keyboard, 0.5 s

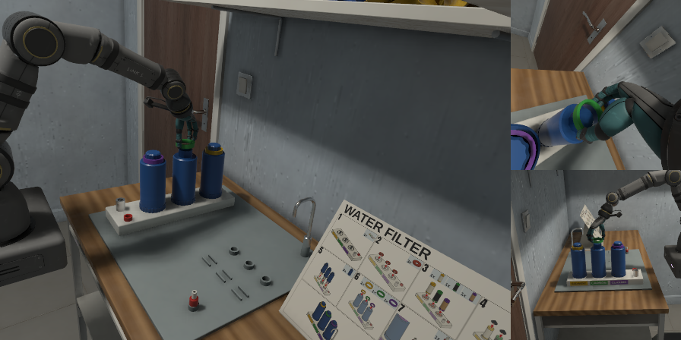R -172 359 1010, 0 100 0, 37 0 93, 52, tips 13 6 105, 20 70 106, 6 70 105. Base. Camera 608, 5 39 92, 99 -12 0

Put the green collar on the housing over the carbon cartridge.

> d2 f16 x15
